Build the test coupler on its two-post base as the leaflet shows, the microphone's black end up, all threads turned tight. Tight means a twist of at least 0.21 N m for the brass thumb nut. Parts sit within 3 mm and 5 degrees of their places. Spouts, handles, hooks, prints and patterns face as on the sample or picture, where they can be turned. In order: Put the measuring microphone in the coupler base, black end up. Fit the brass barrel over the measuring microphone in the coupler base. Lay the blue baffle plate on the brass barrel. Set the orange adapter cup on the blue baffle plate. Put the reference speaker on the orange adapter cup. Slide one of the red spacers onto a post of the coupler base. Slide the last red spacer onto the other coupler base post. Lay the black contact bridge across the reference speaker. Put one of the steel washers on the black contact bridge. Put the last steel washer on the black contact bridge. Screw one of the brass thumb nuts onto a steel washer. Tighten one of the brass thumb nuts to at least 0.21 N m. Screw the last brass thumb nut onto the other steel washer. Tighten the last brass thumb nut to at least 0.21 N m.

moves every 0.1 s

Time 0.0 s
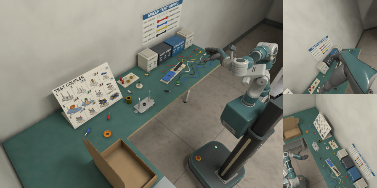C546 R593655485420540545546493588096t515488623i521606624m504606625r487607622l472604602e681653491

R500500499
Rm500498500
Ri498500500m500481499r500489501l500498501
Ri496500500m500456485r500458494l502476507
Ri495500500m502446462r502437467l506446496
Rm502460457r503451448l507440468
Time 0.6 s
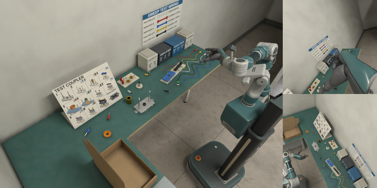C546 R593655485420540545546494588076t515488623i517605624m505552598r489549601l476561605e681653491

Ri498500500m502483470l505463455
Rl501490466
Rm500499494l500500486
Rm500500495r500500495l500501494
R500499499
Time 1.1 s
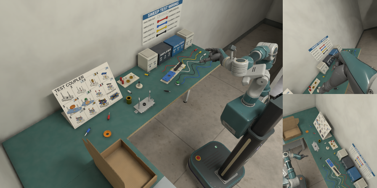C546 R593655485420540545546494588072t515488623i515605624m506543575r490540568l479539561e681653491

R500496499r500500498e500496500
R500492498r500500499e500492500
R500489498e500488500
R500486499e500485500
R500482499e500481500
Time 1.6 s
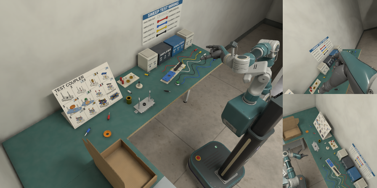C546 R593649485420540545546494588072t515488623i515606624m506543574r490540566l479539560e681649491

R501478499e500479500
R501476498e500478499
R500473499e500478499
R500474499e500478499
R500478499e500479500
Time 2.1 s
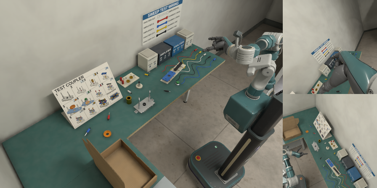C546 R593636485420540545546493588072t515488623i515606624m506543574r490540566l479539560e681637491

R500480499e500479500
R500479499e500479500
R500478499e500479500
R500479498e500479500
R500479498e500479500
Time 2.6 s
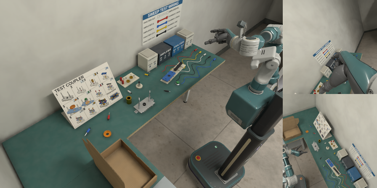C546 R593625485420540545546494588072t515488623i515606624m506543574r490540566l479539560e681626490

R500480498e500479500
R500479499e500479500
R500479499e500479500
R500479499e500479500
R500480499e500479500
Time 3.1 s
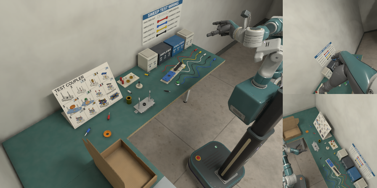C546 R593614485420540545546494588072t515488623i515606624m506543574r490540566l479539560e681615490

R500479499e500479500
R501478499e500479500
R501479498e500479500
R500480498e500479500
R500479499e500479500
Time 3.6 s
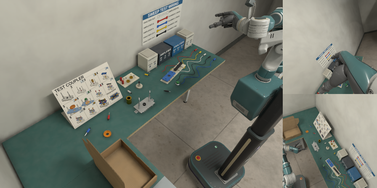C546 R593603485420540545546494588072t515488623i515606624m506543574r490540566l479539560e681604490

R500479499e500479500
R500480499e500479500
R500480498e500479500
R500478498e500479500
R500478499e500479500
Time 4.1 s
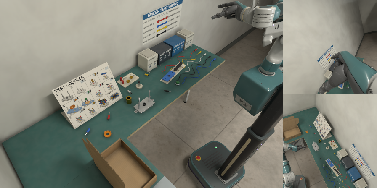C546 R593591485420540545546494588072t515488623i515606624m506543574r490540566l479539560e681592490

R500479499e500479500
R500480499e500479500
R500479498e500479500
R500479498e500479500
R501479499e500479500
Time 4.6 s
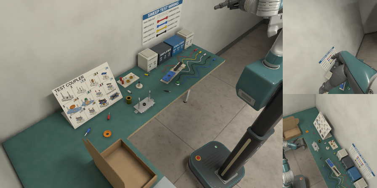C546 R593580485420540545546494588072t515488623i515606624m506543574r490540566l479539560e681581490

R501479499e500479500
R500479499e500479500
R500480498e500479500
R500482498e500479501
R500484498e500479502
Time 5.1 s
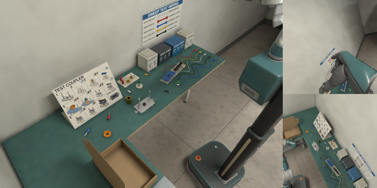C546 R593570485420540545546494588072t515488623i515606624m506543574r490540566l479539560e681570491

R500488499e500483502
R500492499e500490501
R500496499
hold
hold
hold
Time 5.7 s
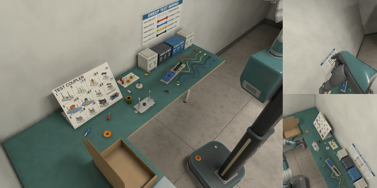C546 R593567485420540545546494588072t515488623i515606624m506543574r490540566l479539560e681565491

B500501500
B501506503
B503515507
B505526512
B507536516
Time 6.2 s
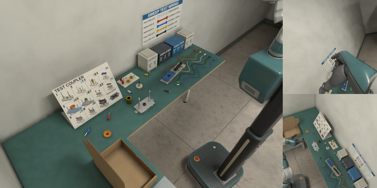C546 R588567482419539543545494589072t515488623i515606624m506543574r490540566l479539560e675565489

B509544521
B510551524
B510556526
B511558526
B511559527
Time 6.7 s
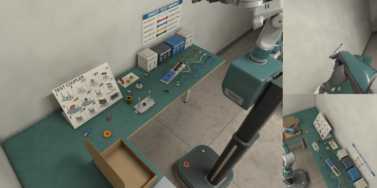C546 R558567465416540536537493593072t515488623i515606624m506543574r490540566l479539560e645565479

B511558527
B510556526
B509551524
B508545522
B507538518
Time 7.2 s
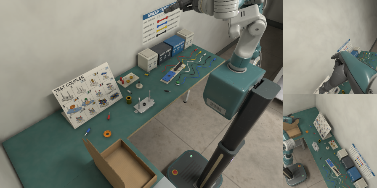C546 R528567443413540528528493596072t515488623i515606624m506543574r490540566l479539560e614565466

B506529513
B504519508
B502508504
hold
hold
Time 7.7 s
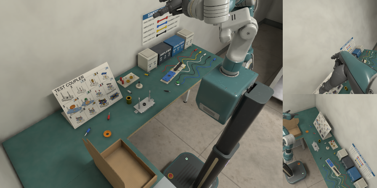C546 R520567436412540526525493596072t515488623i515606624m506543574r490540566l479539560e605565462

hold
hold
hold
hold
hold
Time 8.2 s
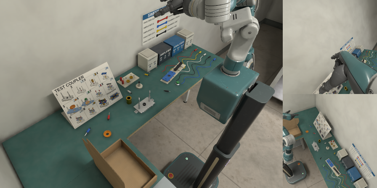C546 R520567436412540526525494597072t515488623i515606624m506543574r490540566l479539560e605565462

hold
hold
R500500499
R498502499498499500500
R495505500496498500500
R492507501493496501500
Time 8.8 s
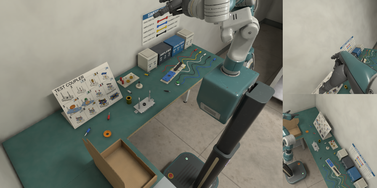C546 R519568437412540523524496597072t515488623i515606624m506543574r490540566l479539560e604566463

R490509501491495501500
R487512501488494501500e494505515
R485515500485493502500e493507518
R484518500482492502500e491509522
R483520499479492502500e490512526
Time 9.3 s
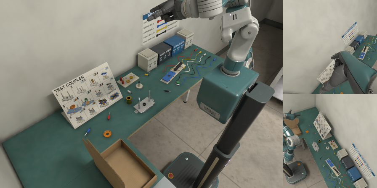C546 R511575437409541503513520597072t515488623i515606624m506543574r490540566l479539560e600569472

R482520499475492502500e488514528
R482522497472492501500e487517531
R483523496469493501500e487520533
R484523495466494501500e487524534
R486522494463494500500e488529536
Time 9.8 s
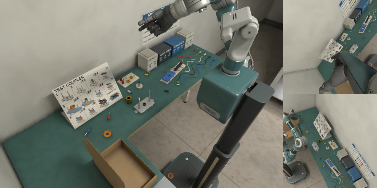C546 R502587435409531472500567574072t515488623i515606624m506543574r490540566l479539560e594579488

R488520494460495499500e488533537
R489518495457497498500e489536537
R491516496454499496500e490540537
R493513499451500494500e492545536
R494510502449501492500e494549535
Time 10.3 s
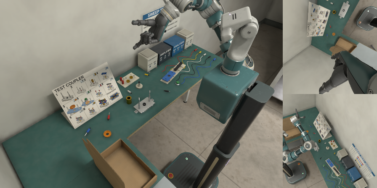C546 R496595433411502454502600502072t515488623i515606624m506543574r490540566l479539560e588598507

R495507506448502491500e496553533
R496505511447503489500e498556530
R496505518446503487500e502558527
R496504524444503486500
R496505530444504485500
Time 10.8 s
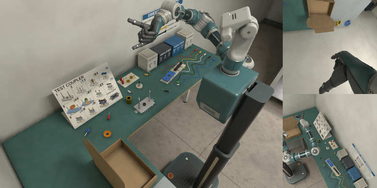C546 R493597442407482469517554417072t515488623i515606624m506543574r490540566l479539560e589627522

R496508536444504484500
R496510542443503484500
R496515548443503484500e518565508
R497521554444503484500e520563503
R499527557445504485500e525560500
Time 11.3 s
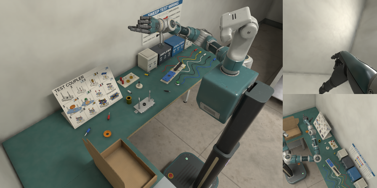C546 R491605468401492492511451414072t515488623i515606624m506543574r490540566l479539560e598657528

R501533558445505487500e527556496
R504540558446505488500e529552493
R506547559448506489500e531548490
R510551557450507491500e533543488
R514556554452508493500e533538487
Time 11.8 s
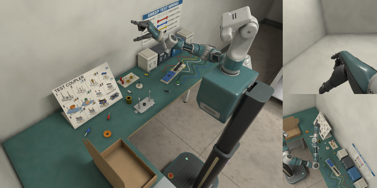C546 R494628500401510500490401493072t515488623i515606624m506543574r490540566l479539560e615683524

R517560550454509494500e534533486
R521562546457511494500e533528485
R524563541460512495500e533524484
R527563535463513496500e532520485
R529561530466513497500e530516485
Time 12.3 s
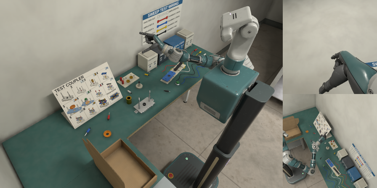C546 R506661525403522507489427567072t515488623i515606624m506543574r490540566l479539560e632697516

R531559525469514497500e529513486
R532555520472514497500e526510487
R532551515476513498500e524508488
R531546511479513498500e522506489
R529540508481512498500e519504490
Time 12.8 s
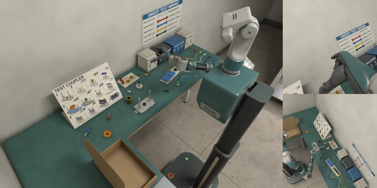C546 R524691536406531517507469595072t515488623i515606624m506543574r490540566l479539560e647703509

R527535505484511498500e517502491
R524531504487510497500e515501492
R521525502490509498500e512501494
R517518501492507499500
R512513500494505499500
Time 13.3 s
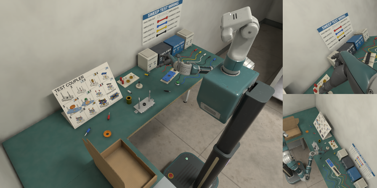C546 R536706539411538525523491597072t515488623i515606624m506543574r490540566l479539560e654704505

R507508499497503499500
R503504498499501499500
hold
hold
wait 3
R500498497
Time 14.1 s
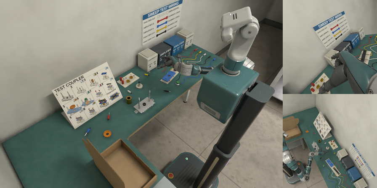C546 R538709539412540526525494597072t515488623i515606624m506543574r490540566l479539560e655704504

hold
R500499498
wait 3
Re499511487
Re497524474
Re494529467
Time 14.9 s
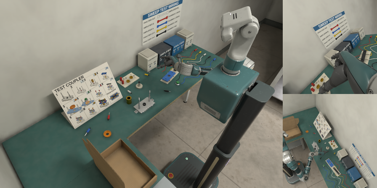C546 R538709539412540525525494597072t515488623i515606624m506543574r490540566l479539560e654709499

Re492528465
Re489526463
R499499499e486525461
Re483524461
Re480521460
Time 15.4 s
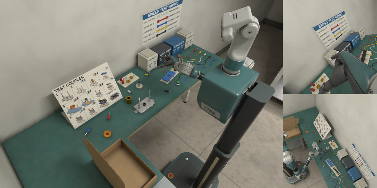C546 R538708539412540525525494597072t515488623i515606624m506543574r490540566l479539560e647723480

Re478519460
Re477515461
Re483510473
hold
hold
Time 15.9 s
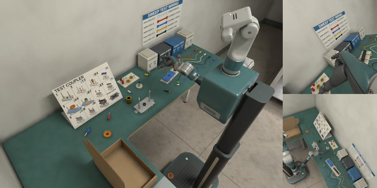C546 R538709539412540526525494597072t515488623i515606624m506543574r490540566l479539560e638729465

R501499499
hold
Rt500503501i500498501
R498502498t500508502i500492502
R496505498t500511501i500488501
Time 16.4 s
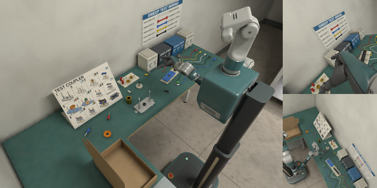C546 R538709539412540526525494597066t515491624i515601625m506543574r490540566l479539560e638729464

R494508498t500512500i500489500
R493509498t500510500i500493499
R491512498t500511500i500492500
R490514498t500512500i500488500e499500504
R489516498499499499500t500511500i500489500e502498513
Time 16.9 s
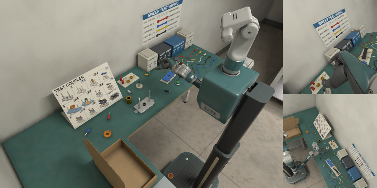C546 R534715538412540526525494597039t515510625i515584626m506543574r490540566l479539560e636730463

R488517499498499498500t500510500i500490500e500498511
R487518498498498497500t500509500i500488500
R486518498498498496500t500509500i500495500
R486519498498498496500t500502500i500494500
R487519498498498497500t500504500
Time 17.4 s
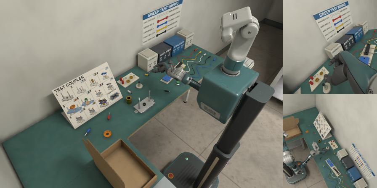C546 R527725538414546521522496597019t515523625i516571626m506543574r490540566l479539560e633730466

R487519498498498497500t500503499i500494499
R486518498498498497500t501513497i501487496m500500498r500501498l500500498e494498511
R486519498498498496500t500502499i500498499m500500501r500501500l501500500e497496517
R487519499498499496500t499498501i499504501e495496514
R487519498498499497500r500500501l500500501
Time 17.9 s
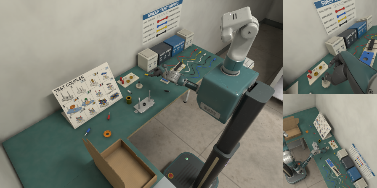C546 R520736538416551517519499598011t515528624i516564625m506543574r490541566l479539560e630728471

R487517498499498497500
R488516497499498497500
R489514498499499498500e494498509
R491513498e496497511
R494511499e497497509
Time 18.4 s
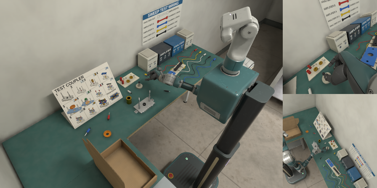C546 R514745538418555514517500599015t515526625i515567625m506543575r490541566l479539560e625728474

R494508498e496499504
R495506498e495500501
Re497500500
hold
hold
hold
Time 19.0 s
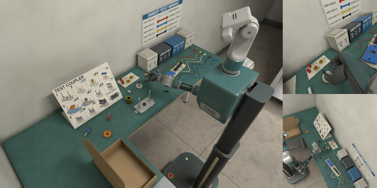C546 R512747538418555514517500599015t515525625i515567625m506543575r490541566l479539560e624728475

hold
R493506501500500499500e495497507
R487513504e489495512
R481518507e483494513
R480520507501500499500e481493514
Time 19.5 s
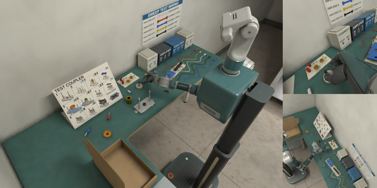C546 R506754540418556514517500599015t515526625i515567625m506543575r490541566l479539560e620726478

R483518506e482494510
R488516504e485496504
R492513502
R494510501
R497506500
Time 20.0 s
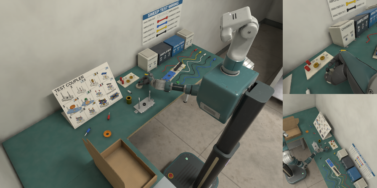C546 R501761542418556514517499599015t515526625i515567625m506543575r490541566l479539560e612724480

hold
hold
Rt500505500i500497500
Rt500507500i500495500
Rt500507500i500495500
Rt500506500i500495500
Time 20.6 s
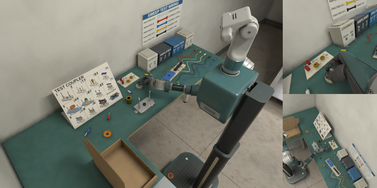C546 R501761542419556514517499599005t515532625i515562626m506543575r490541566l479539560e612724480

Rt500505500i500495500
Rt500505500i500495500
Rt500501500i500498500
Rt501506498i501495498m500500499r500500499l500500499
Rt501508497i501492497m500500497r500500497l501500497
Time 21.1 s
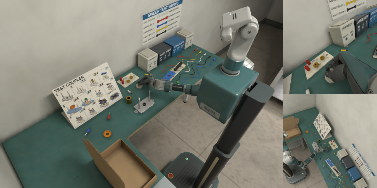C546 R501761542419556514517499599001t515535625i516559626m506543574r490540566l478539559e612724480

hold
R500499499t500509497i501492498m500500497r500500497l501501497
Rm500500497r500500497l500500497
Rm500500497l500500498
R500497499t501508498m500500497r500500497l500500498
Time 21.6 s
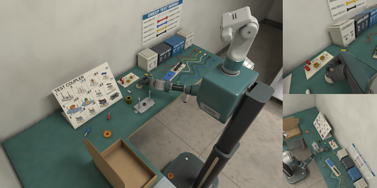C546 R501761542419556514517499599001t515536624i516559626m506544569r490540561l479539555e612724480

R501489498
R503479498m500500497r500501498l500501498
R512468496500502500500
R521461491500505500500e521503501
R519460478500507500500m500501498r499501499l500501499e516506491
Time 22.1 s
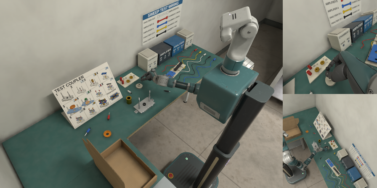C546 R507747540419556518521499598001t515535625i516559626m506544566r491541559l479540553e618725481

R512465465500508500500e506505487
R501473453500509500500e496502491
R494481446500510500500e488499498
R494485444500511501500e482501492
R498486444501511501500e480505478
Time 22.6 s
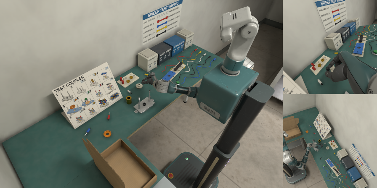C546 R507735516423556532538500592001t515535625i516559626m506545565r490542558l478541552e616726476

R502486443500511500500e481507467
R505490444500511500500e483506463
R506507451500510500500e489505464
R505527460500510500500e493503476
R503541474500509500500e494500490
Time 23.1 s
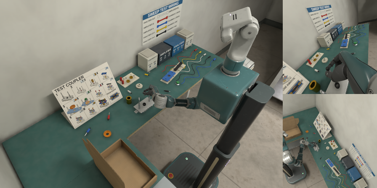C546 R510740491431556545555500584001t515535625i516559626m506545565r490542558l478541552e609729460

R501545487501507500500e493498500
R500539495500505500500e494497505
R500528498e496498504
R501515498e498500502
R501505498500500500500
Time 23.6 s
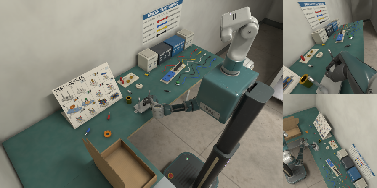C546 R510755490434556550560500580001t515535625i516559626m506545565r490542558l478541552e607728460

hold
hold
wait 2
R499502499500500499500
R499505498e496498504
R499506498e496498505
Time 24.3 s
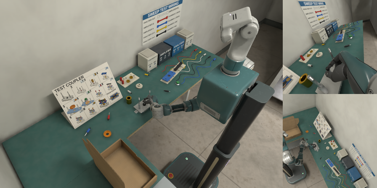C546 R510756489434556550560499580001t515535625i516559626m506545565r490542558l478541552e606728461

R500505499
R500506499
R500505499
R500505499t502509498r500501499
R501505499
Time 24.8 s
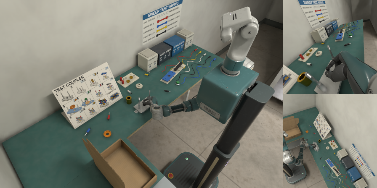C546 R510759490434556550560499580001t515536625i516559626m506545565r490542558l478541552e605728461

hold
R500501499
R500500499
hold
hold
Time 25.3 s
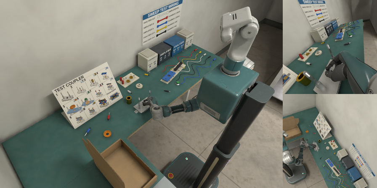C546 R510760490434556550560499580001t515536625i516559626m506545565r490543557l478541552e605728461

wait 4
Rt501504499i501496499
Rt499500500i500499500
Rt500499500i500501500
Rt500499500i500502500
Rt500498500i499502500
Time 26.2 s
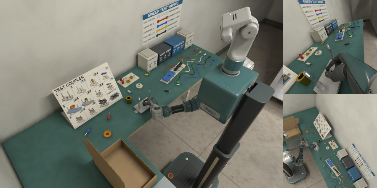C546 R510760489434556550560499580004t515534625i516560626m506545565r490543557l478541552e605728461

Rt500497500i499503500
Rt500493499i499506499m500500502r500500502l500499502
Rt500495499i500504499m500501504r500497504l500500503
Rm500499506r500497504l500499503
Rm500500504r500499502
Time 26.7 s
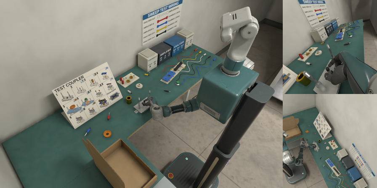C546 R510760490434556550560499580013t515528624i515566625m506545569r490540561l478541555e605728461

Rr500500502l501498503
Rm500500502r500500502
Rr500500502l501499503
Rm500500502r500500502
Rm500500502r500500502
R503496498t500494500i500506500r500500502l500501501
R507487495t500488500i500512500m500499501
